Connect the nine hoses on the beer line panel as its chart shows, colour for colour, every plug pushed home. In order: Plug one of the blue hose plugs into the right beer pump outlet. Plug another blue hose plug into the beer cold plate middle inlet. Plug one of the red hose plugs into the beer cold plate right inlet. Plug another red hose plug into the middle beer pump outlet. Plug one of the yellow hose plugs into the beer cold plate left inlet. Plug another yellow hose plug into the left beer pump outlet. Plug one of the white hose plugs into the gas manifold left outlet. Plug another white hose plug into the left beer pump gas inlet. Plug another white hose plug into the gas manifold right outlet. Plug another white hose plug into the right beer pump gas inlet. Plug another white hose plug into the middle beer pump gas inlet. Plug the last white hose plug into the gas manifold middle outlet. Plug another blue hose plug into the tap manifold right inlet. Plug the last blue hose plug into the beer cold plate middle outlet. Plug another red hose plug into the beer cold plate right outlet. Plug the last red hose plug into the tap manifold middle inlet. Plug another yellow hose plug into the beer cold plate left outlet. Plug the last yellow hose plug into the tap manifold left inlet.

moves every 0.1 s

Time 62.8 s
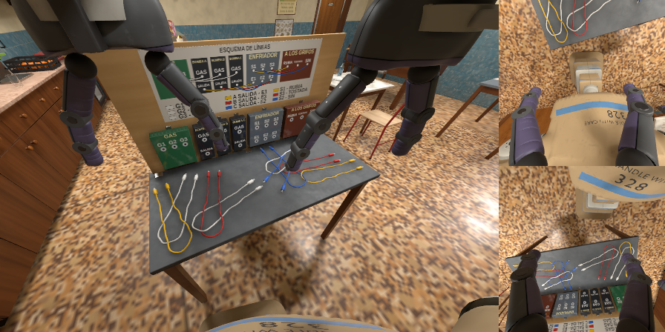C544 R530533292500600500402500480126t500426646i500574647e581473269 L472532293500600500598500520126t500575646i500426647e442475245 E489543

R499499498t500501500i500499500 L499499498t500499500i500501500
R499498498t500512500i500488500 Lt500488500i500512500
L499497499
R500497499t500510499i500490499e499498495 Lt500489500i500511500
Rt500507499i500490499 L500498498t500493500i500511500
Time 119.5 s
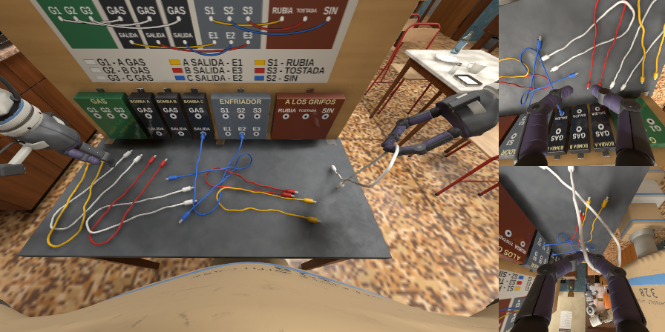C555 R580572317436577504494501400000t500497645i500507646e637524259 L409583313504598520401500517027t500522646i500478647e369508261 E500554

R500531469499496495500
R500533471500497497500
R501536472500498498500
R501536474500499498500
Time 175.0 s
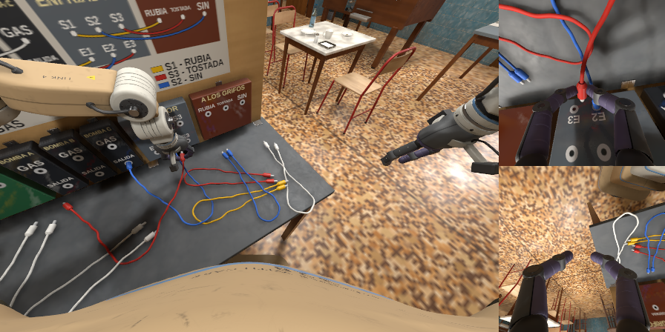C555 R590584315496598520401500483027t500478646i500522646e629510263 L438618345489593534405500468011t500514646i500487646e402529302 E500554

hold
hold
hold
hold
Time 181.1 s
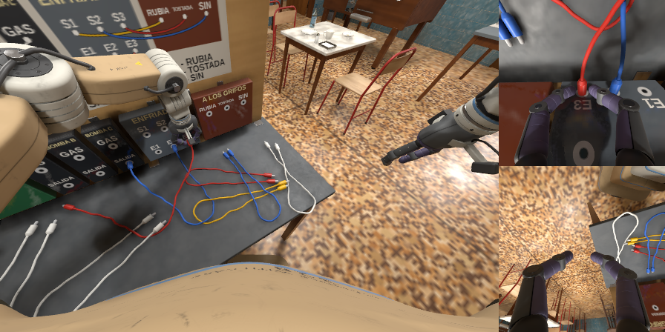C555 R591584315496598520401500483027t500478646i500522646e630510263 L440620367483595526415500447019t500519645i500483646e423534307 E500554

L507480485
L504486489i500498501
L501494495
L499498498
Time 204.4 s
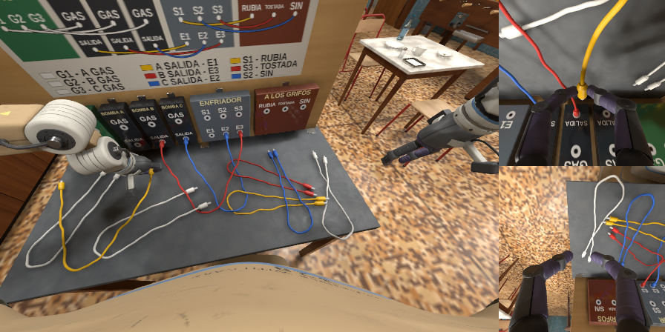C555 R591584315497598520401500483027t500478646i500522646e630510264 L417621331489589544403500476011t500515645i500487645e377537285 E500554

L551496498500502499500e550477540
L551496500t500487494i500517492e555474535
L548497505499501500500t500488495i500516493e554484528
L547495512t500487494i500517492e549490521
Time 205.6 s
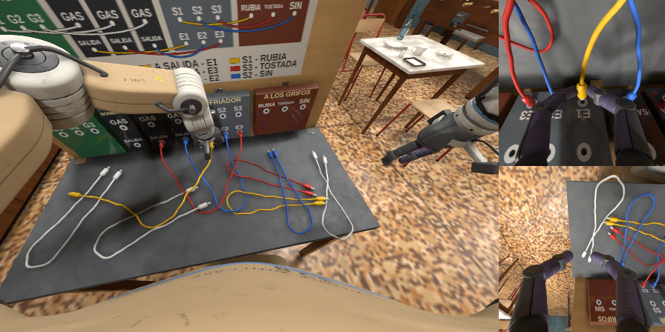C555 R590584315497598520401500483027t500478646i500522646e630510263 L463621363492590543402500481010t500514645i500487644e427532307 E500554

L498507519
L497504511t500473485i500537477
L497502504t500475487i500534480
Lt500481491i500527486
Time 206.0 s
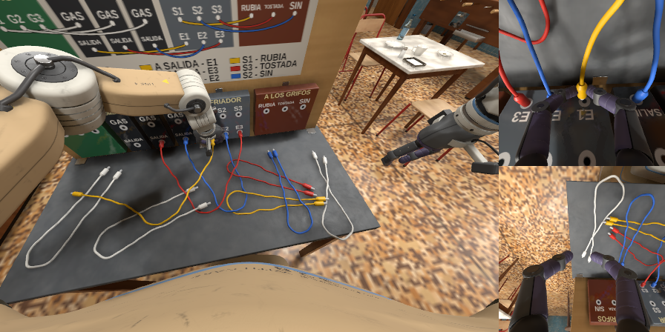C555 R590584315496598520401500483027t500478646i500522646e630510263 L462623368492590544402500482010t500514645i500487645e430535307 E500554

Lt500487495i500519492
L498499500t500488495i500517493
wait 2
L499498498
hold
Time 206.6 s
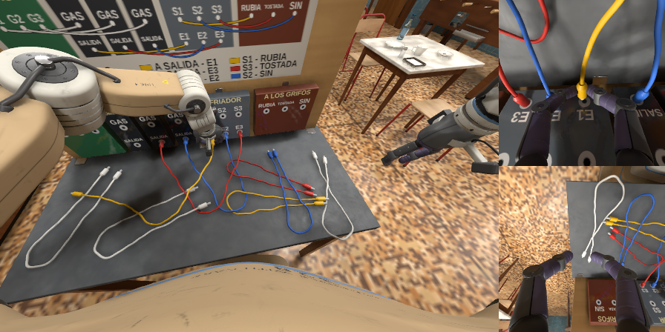C555 R590584315496598520401500483027t500478646i500522646e630510263 L462623368492589544402500482011t500514645i500487645e430536307 E500554

hold
L498498501499499500500
L496498505498498499500
L496498506498498499500
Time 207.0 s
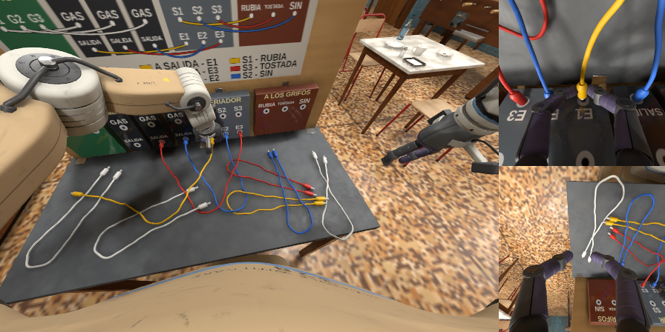C555 R590584315496598520401500483027t500478646i500522646e630510263 L461623370492590542402500480011t500514645i500487645e431536307 E500554

L497499505
L497500503
L498499502
L498499501
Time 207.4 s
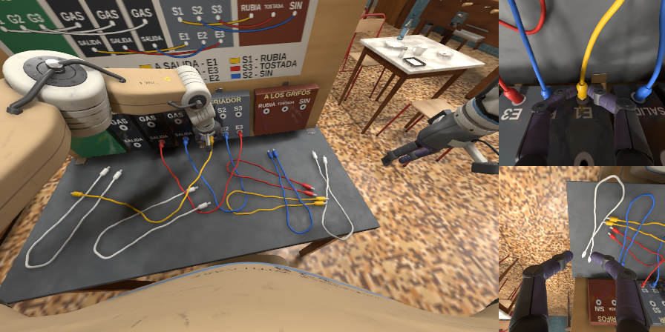C555 R590584315496598520401500483027t500478646i500522646e630510263 L461623372492590542402500480011t500514645i500487645e432537307 E500554

L498499501
hold
hold
L499498499
hold
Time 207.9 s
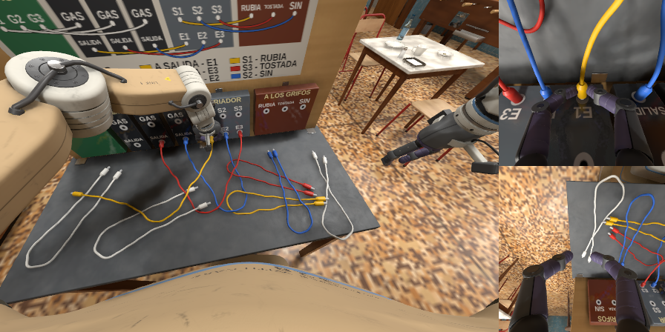C555 R590584315496598520401500483027t500478646i500522646e630510263 L461623372492590542402500480011t500514645i500487645e432537307 E500554

L499498500
L498499502
L498499504t500486494i500519492
L498498506t500483492i500523489
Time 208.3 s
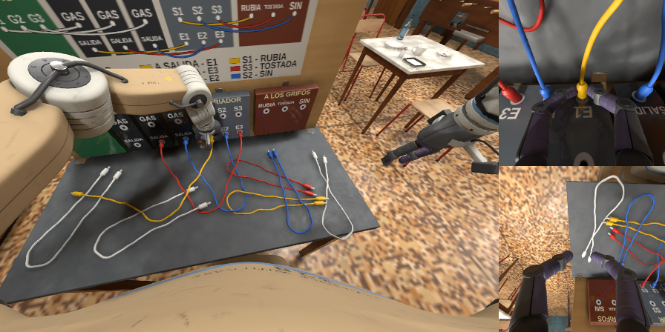C555 R590584315496598520401500483027t500478646i500522646e630510264 L461623373492591542402500480011t500514645i500487645e433537307 E500554

L497498507t500480490i500527486
L497499506t500477488i500530483
L497498507t500475486i500534479
L497498509t500472484i500537476
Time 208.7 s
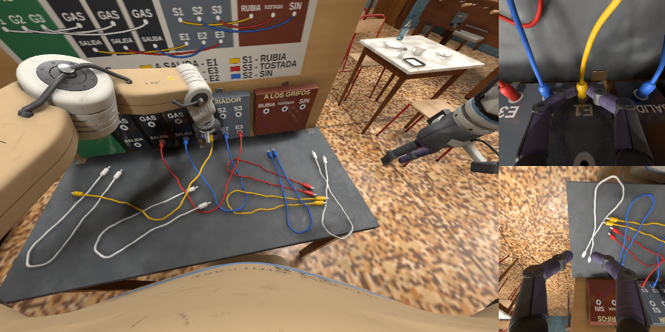C555 R590584315496598520401500483027t500478646i500522646e630510264 L460623375492591541402500480010t500514645i500487645e435538307 E500554

L497498510
L496498511t500473485
L497498509
L498497506
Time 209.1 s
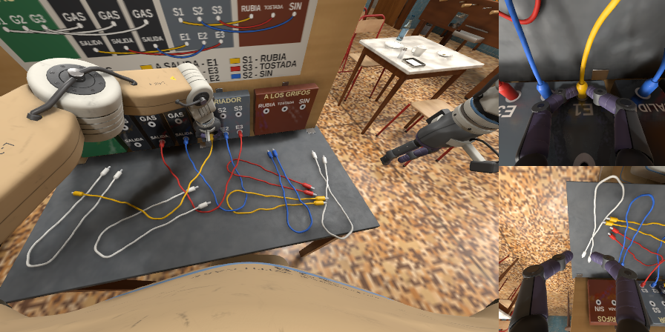C555 R590584316496598520401500483027t500478646i500522646e630510265 L460623376492591540402500480009t500514645i500488644e437539308 E500554

L498497505
hold
hold
L498497505
hold
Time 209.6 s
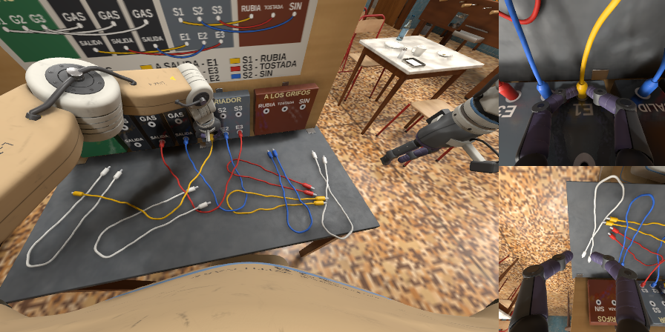C555 R590584316496598520401500483027t500478646i500522646e630510265 L460623376491591541402500480009t500514645i500488644e436539308 E500554

L498497503t500486494i500520491
L499497500t500499500i500501500
L499497499t500502500i500498500
Lt500503500i500496500
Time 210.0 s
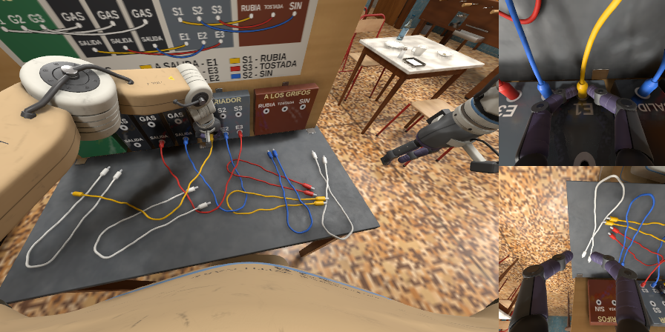C555 R590584315496598520401500483027t500478646i500522646e630510264 L460623375491591542402500480013t500516645i500486645e435538307 E500554

L500494495t500503500
L501487489t500502500
L501482485t500502500i500498501
L500480484t500502500i500497501
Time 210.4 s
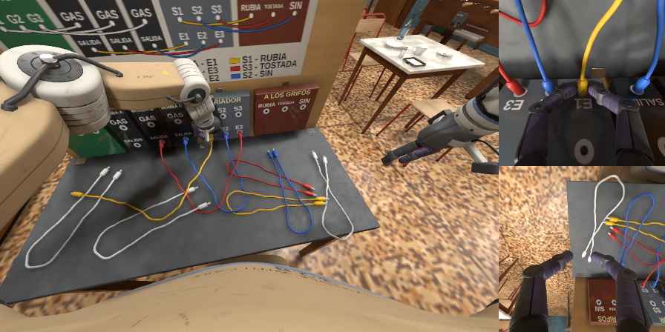C555 R590584315496598520401500483027t500478646i500522646e630510263 L461619372492590542402500480019t500519645i500484645e431534307 E500554

L500484486t500502500i500496501
L500490492t500502501i500496501
L500495496
hold
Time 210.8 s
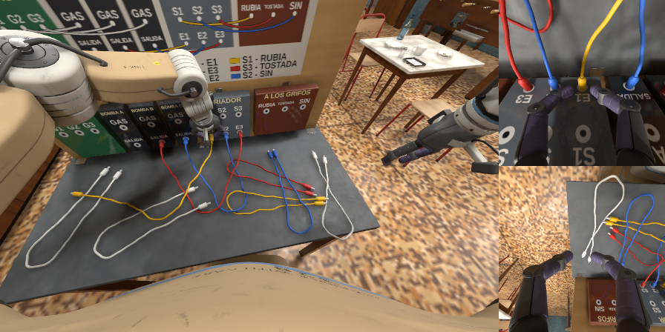C555 R590584315496598520401500483027t500478646i500522646e630510263 L461614369492590542402500480025t500521646i500480646e429531307 E500554

hold
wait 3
L497499498
hold
L497499498
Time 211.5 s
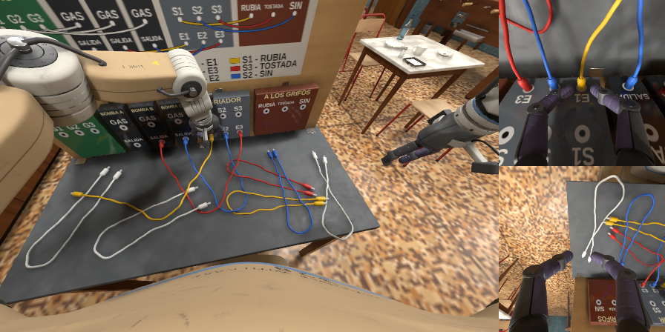C555 R590584315496598520401500483027t500478646i500522646e630510263 L461614369492590542402500480026t500522646i500479646e429531307 E500554

hold
hold
L490499495500497500500
L479500490500494500500
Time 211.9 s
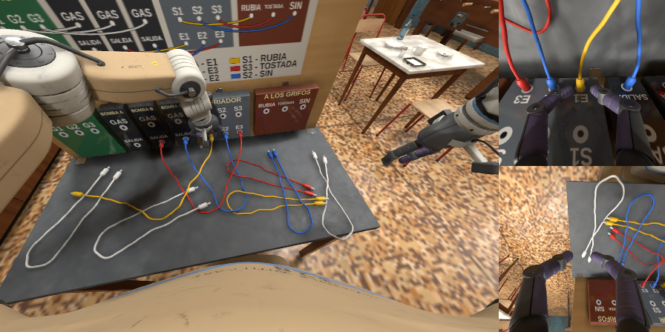C555 R590584315496598520401500483027t500478646i500522646e630510263 L459615368491590542402500478026t500522646i500479646e427531307 E500554

L467500485500491500500e477495498
L458500481499488500500
L451501478498485499500
L450501478498485499500
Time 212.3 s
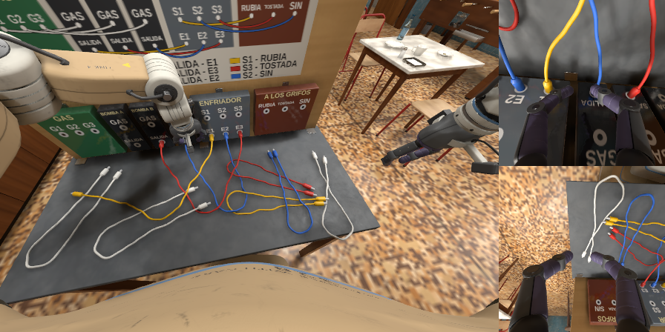C555 R590584315496598520402500483027t500478646i500522646e630510263 L446615362485591540406500465026t500522646i500479646e415529305 E500554

L448502478499485500500
L449501478499485500500
L449501478498485500500e471495488
L448501478498485500500e472491486
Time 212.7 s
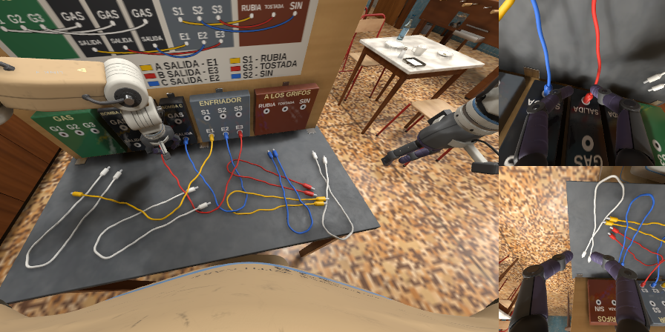C555 R591584315496598520402500483027t500478646i500522646e630510263 L424616353478591534417501445026t500522646i500479646e399529300 E500554

L450501478499485499500e473493485
L450502478499485499500e471500483
L450501479499485499500e471502481
L450501478499485499500
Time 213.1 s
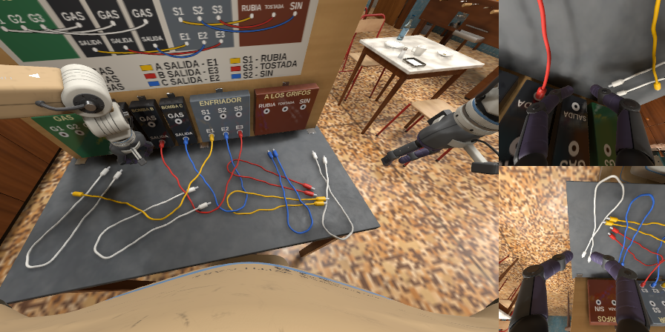C555 R591584315496598520401500483027t500478646i500522646e631510263 L400617343472592527433501426026t500522646i500479646e386527292 E500554

L449501478499485500500
L449501478499485500500
L449501479499485499500
L450501479499486499500
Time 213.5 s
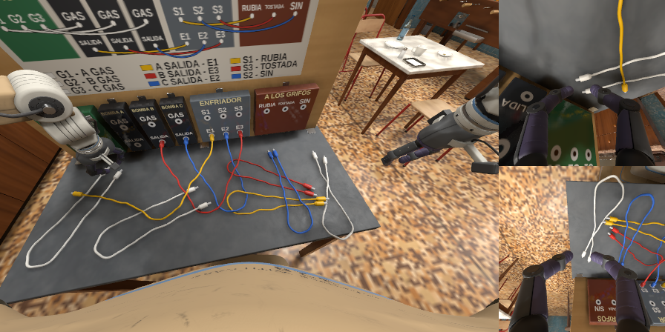C555 R591584315496598520401500483027t500478646i500522646e631510263 L378618334468593519451501413026t500522646i500479646e374529281 E500554

L450501478499485500500
L450501478499485500500
L449503478500485499500
L452506480500486499500
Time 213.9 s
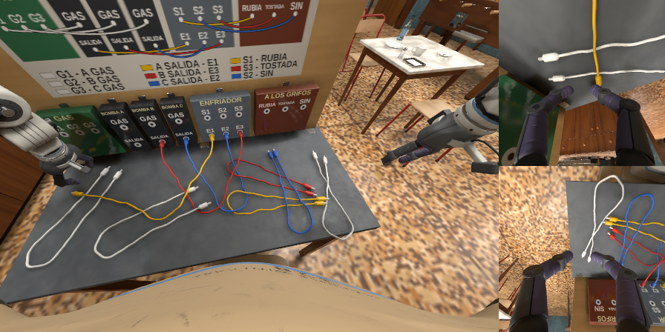C555 R591584315496598520401500483027t500478646i500522646e631510264 L357620325467594510470500404026t500522646i500479646e367532271 E500554

L461514484500488500500
L475519491500491501500
L487517495500494501500
L495511498
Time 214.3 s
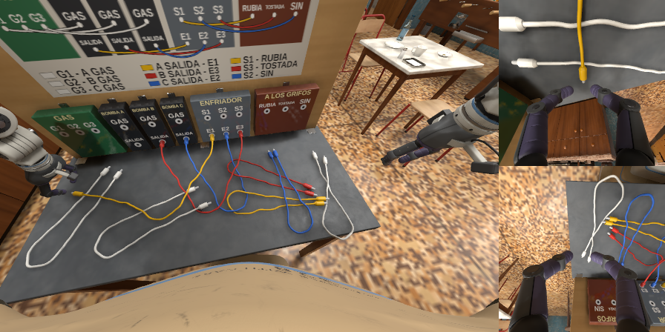C555 R591584315497598520401500483027t500478646i500522646e631510264 L344627320466594505484499401026t500522646i500479646e366536270 E500554

L500504499
L501500499
L501499499
hold
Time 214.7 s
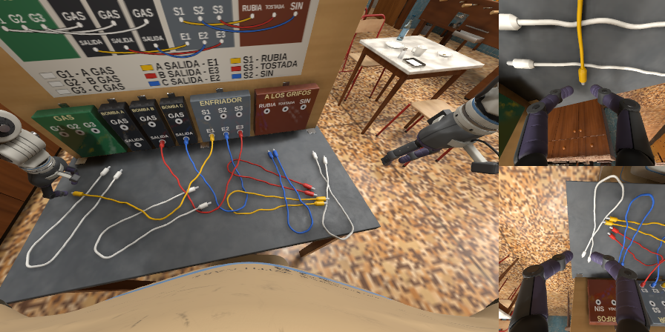C555 R591583315497598520401500483027t500478646i500522646e631510264 L344629320466594505485500401026t500522646i500479646e366537270 E500554

hold
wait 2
L502498499
L503498500
hold
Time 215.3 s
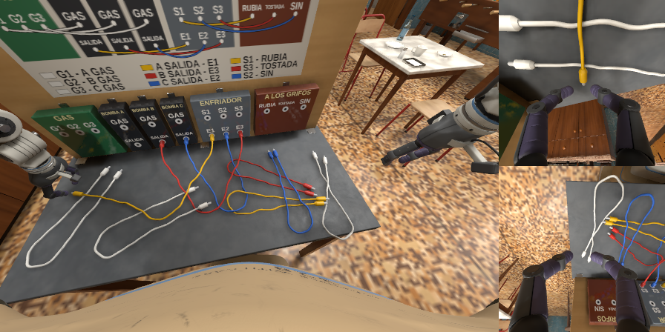C555 R591584315497598520401500483027t500478646i500522646e631510264 L345629320466594505485500401026t500522646i500479646e366537270 E500554

L501498499
hold
hold
L499507498
L498515497500499499500
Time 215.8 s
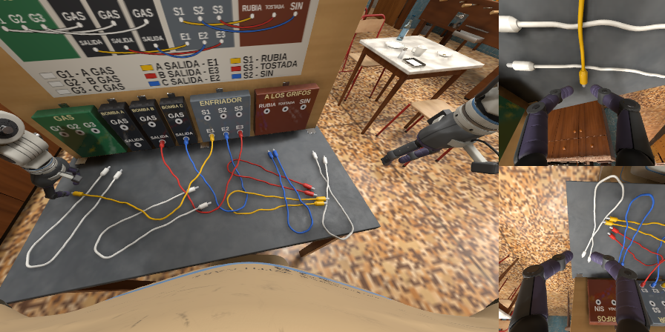C555 R591584315497598520401500483027t500478646i500522646e631510264 L344631320466594505485500401026t500522646i500479646e366537270 E500554

L497522497
L497522498
L498517498
L499508499501501500500
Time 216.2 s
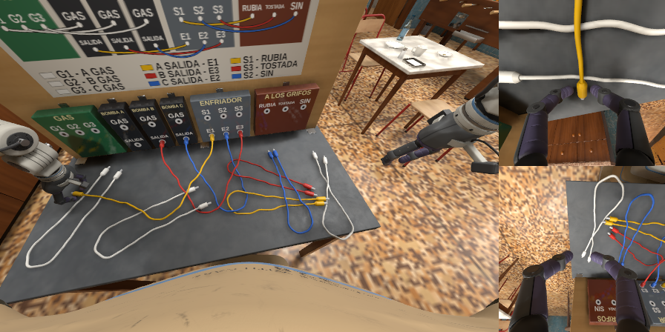C555 R591584315497598520401500483027t500478646i500522646e631510264 L343640320467594504486500401026t500522646i500479646e367542272 E500554

L500502499
Lt500501500
L500500499
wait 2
L501500499t500496500i500504500
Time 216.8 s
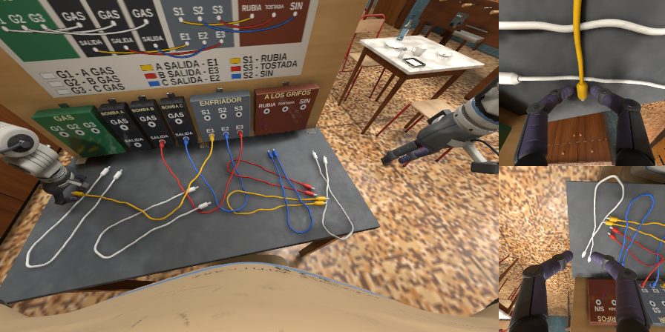C555 R591584315497598520401500483027t500478646i500522646e631510264 L343640320466594505485500401026t500521646i500479646e367542272 E500554

L502501498
Lt500496500i500504500
Lt500496500i500504500
L501502500t500496500i500504500
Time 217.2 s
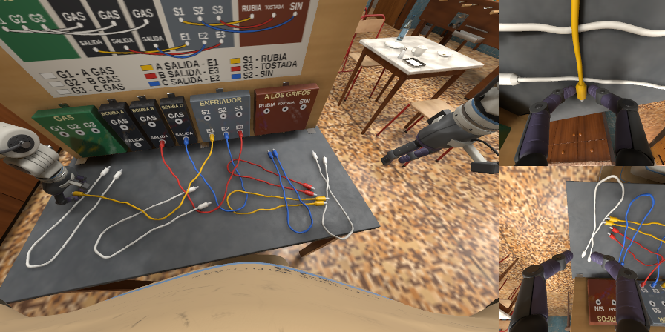C555 R591584315497598520401500483027t500478646i500522646e630510264 L343640320466594505485500401018t500518646i500484646e367542272 E500554

Lt500496500i500504500
Lt500496500i500504500
Lt500499500i500501500
Lt500489495i500516493
Lt500478489i500531483
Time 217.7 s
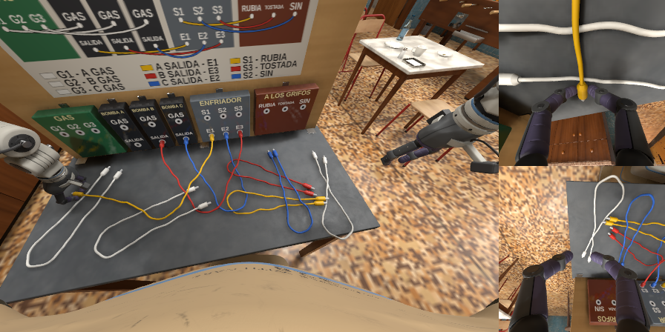C555 R591584315496598520401500483027t500478646i500522646e630510264 L343640320466594505485500401013t500516646i500487646e367542273 E500554

Lt500471484i500539474
hold
L500500499
L500493499
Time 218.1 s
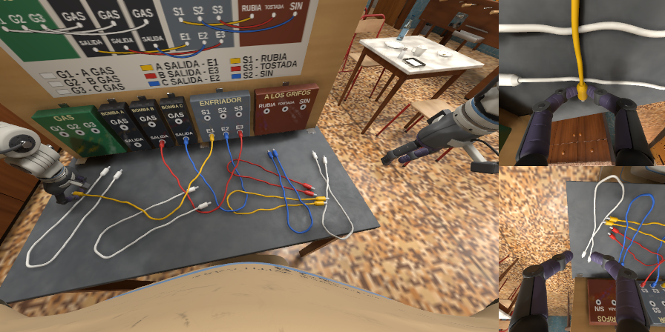C555 R591584315497598520401500483027t500478646i500522646e630510264 L343640320466594505485500401010t500514644i500488645e367542273 E500554

L501484499500501500500
L502473499500503500500t500478489i500532481
L505466501500506500500t500484493i500524488
L515466506500512500500t500487495i500520491
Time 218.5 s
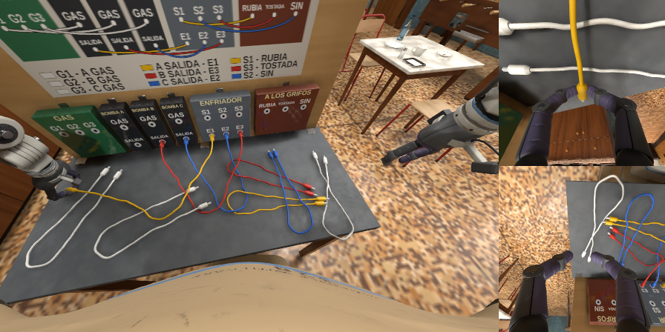C555 R591583315497598520401500483027t500478646i500522646e631510264 L344631320467594507480500402010t500514645i500488645e365538269 E500554

L525471511500518501500t500484493i500524488
L533480515500524501500t500480491i500528485
L537489517500526501500t500477489i500532482
L539492519501527500500t500478489i500530482
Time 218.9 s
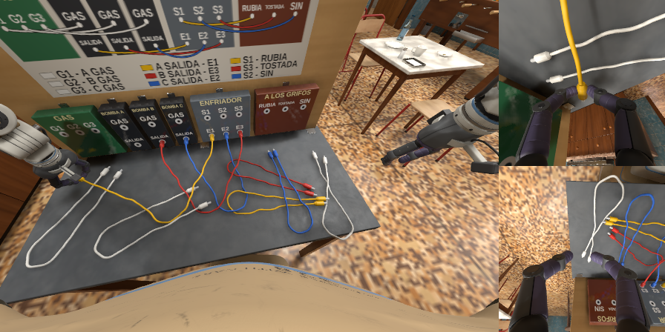C555 R591584315497598520401500483027t500478646i500522646e631510264 L355622326469594516454500411010t500515645i500488646e365535268 E500554

L539493519500527500500t500482492i500527486
L540493519500527500500t500485493i500523488
L540494519501527500500t500488496i500518492e508493513
L539494519501527500500t500488495e508493512
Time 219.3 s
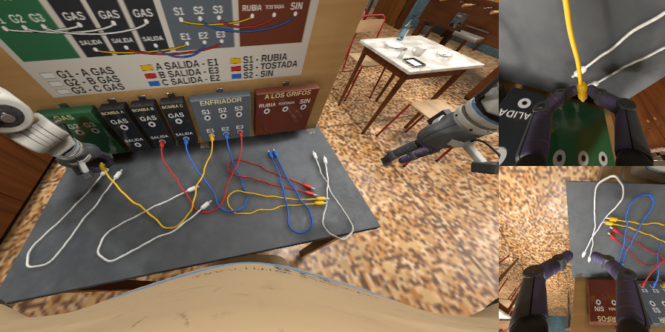C555 R591584315497598520401500483027t500478646i500522646e631510264 L374620336478593529420500440011t500515645i500487646e367533272 E500554

L537494520501527500500t500486494i500520490
L534497524501526500500t500487494i500519491
L528501527501523499500i500518492
L518506527501516499500t500486494i500520491
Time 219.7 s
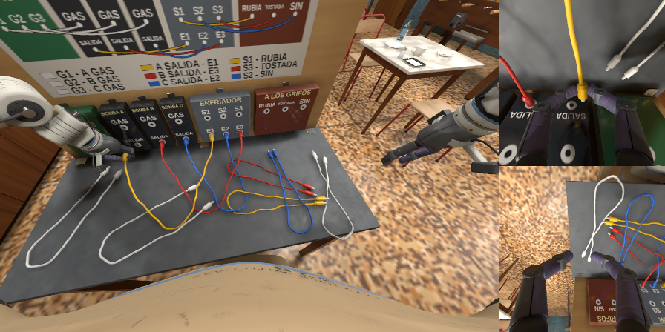C555 R591584315497598520401500483027t500478646i500522646e631510264 L388619346490593535404500473011t500515645i500487646e371532278 E500554

L507508523501509500500t500483492i500524487
L500506515500504500500t500480490i500528484
L498504509500502500500t500477488i500532481
Lt500479489i500531482
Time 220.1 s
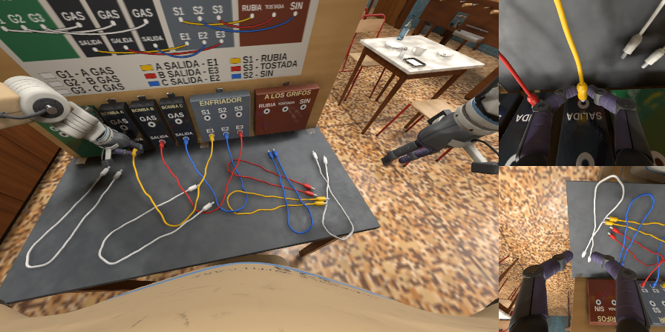C555 R591584315497598520401500483027t500478646i500522646e631510263 L390622354493593536402500482010t500515645i500488645e375534283 E500554

L500500501t500485494i500523489
Lt500488495i500518492
L500499499
hold
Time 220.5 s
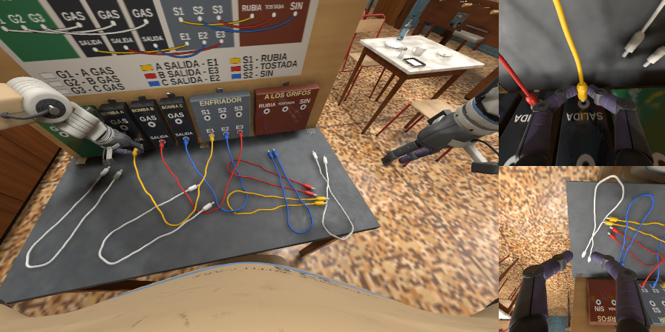C555 R591584315497598520401500483027t500478646i500522646e631510263 L390623355494593536402500482011t500515645i500487646e375534283 E500554

hold
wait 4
L498498503500501500500
L497498507499501500500
L498499507
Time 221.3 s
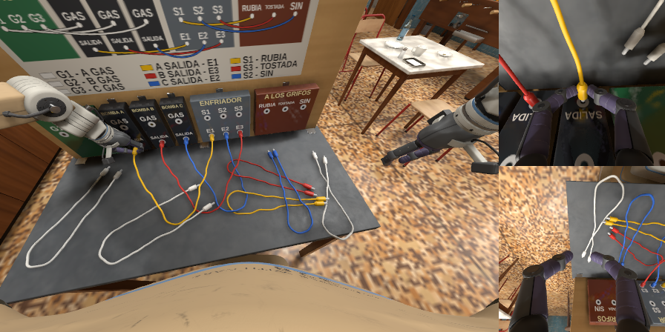C555 R591584315497598520401500483027t500478646i500522646e631510264 L389623356494593536401500483011t500515645i500487646e377534284 E500554

L499500505
L499500503
L499499502
hold
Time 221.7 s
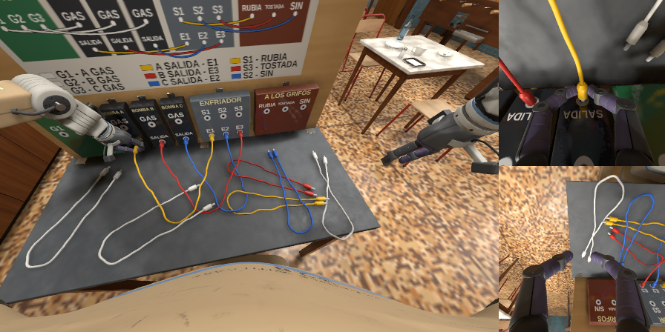C555 R591584315497598520401500483027t500478646i500522646e631510263 L389624358494593535401500483011t500515645i500487646e378535286 E500554

L500498501
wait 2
Lt500485494i500523489
Lt500482492i500527486
Lt500478489i500532481
